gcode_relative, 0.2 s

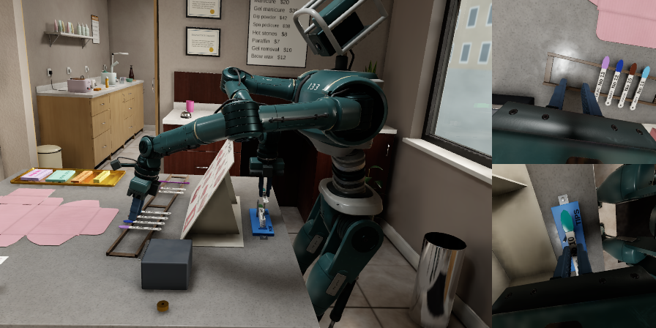R 238 -9 108, -1 -11 -99, -100 -1 1, 12. L 628 173 98, 27 -3 -96, -10 -100 0, 28. Base. Camera 375 1177 547, -6 -96 -28, -100 4 5

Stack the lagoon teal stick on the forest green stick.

T1 G91 G1 X3.2 Y6.7 Z-3.9 A0.3 B0.0 C-0.3 S0.4
